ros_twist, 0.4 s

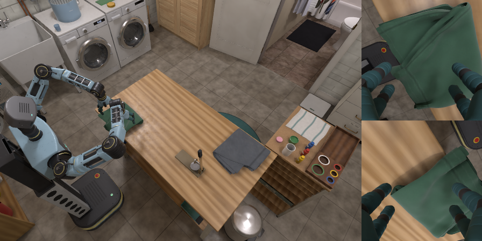R 509 -85 133, 13 7 -99, -81 58 -7, 83, tips 19 -49 131, 19 50 131, -19 50 131, -19 -50 131. L 481 87 133, 7 2 -100, 92 -38 6, 83, tips 19 50 131, 19 -50 131, -19 -49 131, -19 49 131. Base. Camera 202 -930 1334, 40 41 -82, 72 -69 1

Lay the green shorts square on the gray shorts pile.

right_twist: {linear: {x: -0.016, y: 0.006, z: -0.005}, angular: {x: -0.10, y: 0.17, z: 0.64}}
right_gripper: {position: 0.083}
right_thumb: {thumb_x: 0.000, thumb_y: 0.000, thumb_z: 0.000}
right_index: {index_x: 0.000, index_y: 0.000, index_z: 0.000}
right_middle: {middle_x: 0.000, middle_y: 0.000, middle_z: 0.000}
right_ring: {ring_x: 0.000, ring_y: 0.000, ring_z: 0.000}
left_twist: {linear: {x: 0.000, y: -0.002, z: -0.006}, angular: {x: -0.02, y: 0.12, z: 0.40}}
left_gripper: {position: 0.084}
left_thumb: {thumb_x: 0.000, thumb_y: 0.000, thumb_z: 0.000}
left_index: {index_x: 0.000, index_y: 0.000, index_z: 0.000}
left_middle: {middle_x: 0.000, middle_y: 0.000, middle_z: 0.000}
left_ring: {ring_x: 0.000, ring_y: 0.000, ring_z: 0.000}
cmd_vel: {linear: {x: 0.000, y: 0.000}, angular: {z: 0.000}}
